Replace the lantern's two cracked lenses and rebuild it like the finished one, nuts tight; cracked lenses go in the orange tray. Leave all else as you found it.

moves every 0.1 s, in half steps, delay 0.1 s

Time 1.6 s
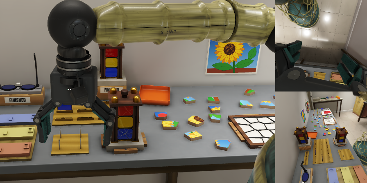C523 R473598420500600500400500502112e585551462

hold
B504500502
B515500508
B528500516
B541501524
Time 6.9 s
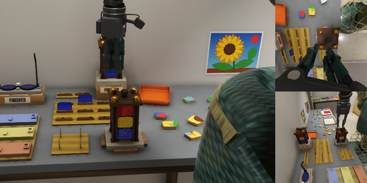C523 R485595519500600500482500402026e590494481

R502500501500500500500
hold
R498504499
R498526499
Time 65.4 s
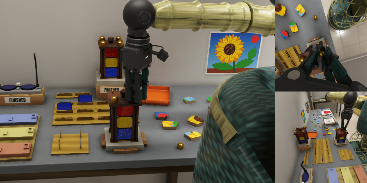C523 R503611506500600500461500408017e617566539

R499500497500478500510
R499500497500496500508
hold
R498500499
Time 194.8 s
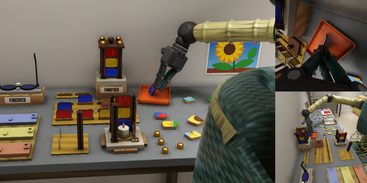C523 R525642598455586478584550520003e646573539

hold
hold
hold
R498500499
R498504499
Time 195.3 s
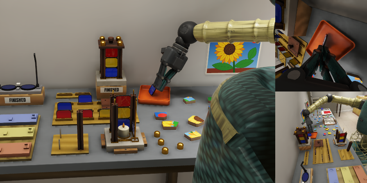C523 R525641598455586478584550520003e646573539

R500508500
R500508500
R500498500
hold
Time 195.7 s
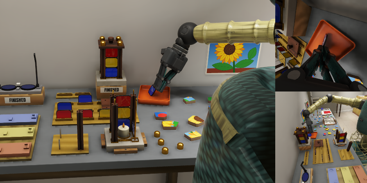C523 R525642598454586478584550520003e646573539

hold
hold
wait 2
R500500500500500500534
hold
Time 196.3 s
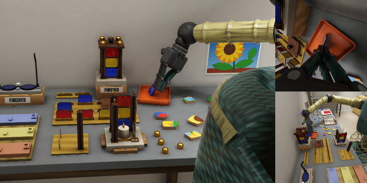C523 R525642598455586478584550520003e646573539

hold
hold
R499496497
R499474497
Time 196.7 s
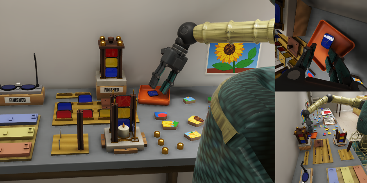C523 R525642598455586478584550520040e646573539

R499448497500500500476
R494426477501502498500
R488418452502502492500
R483424431504502488500
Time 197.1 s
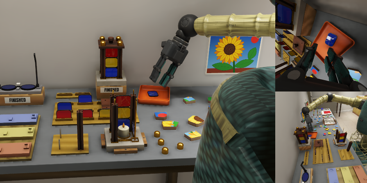C523 R524632596455587478585549520024e647568538

R479436416503502484500
R479450407503502481500
R479456403503502481500
R478462400503502484500
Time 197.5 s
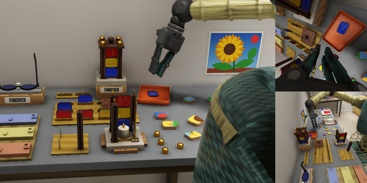C523 R520618579464592482590539520016e646551533

R476464399503502484500
R474468398503502481500
R476470399503504481500
R475474396503504481500
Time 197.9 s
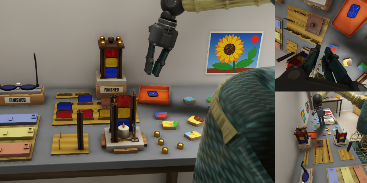C523 R515610557476596485595526519016e641536526

R477474397502502483500
R474476398500502482500
R474478398501502480500
R475482396502502483500
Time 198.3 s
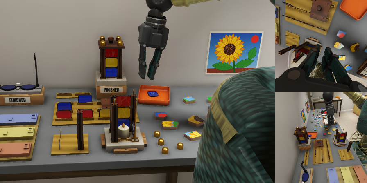C523 R510605534489599488598513517016e631522518

R475484396503504486500
R479496407502502487500
R483512422
R487538454499500497500
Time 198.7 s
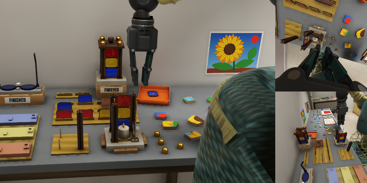C523 R504602512500600490599501515016e619512510

R497560483
R501576498
R500582500
R500568500
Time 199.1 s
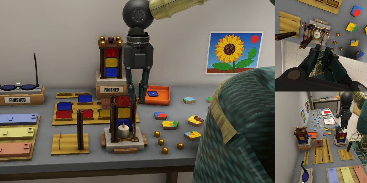C523 R503614506501599490599500515016e614514511

R500548500
R501524498500500500500
R500508500
R500500500
